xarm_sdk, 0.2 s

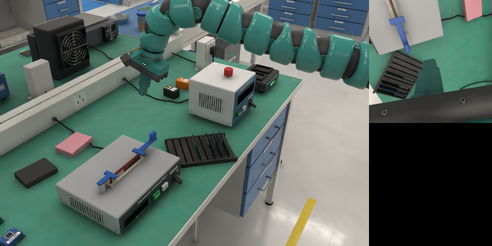R 733 -603 285, 19 -20 -96, 68 -68 28, 0. Camera 826 358 797, -19 -82 -55, -98 22 1
arm.set_servo_cartesian([732.9, -602.7, 284.9, 164.0, 0.1, 44.9])
arm.set_gripper_position(0)

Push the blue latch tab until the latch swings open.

arm.set_servo_cartesian([731.9, -601.5, 280.6, 164.0, 0.1, 44.9])
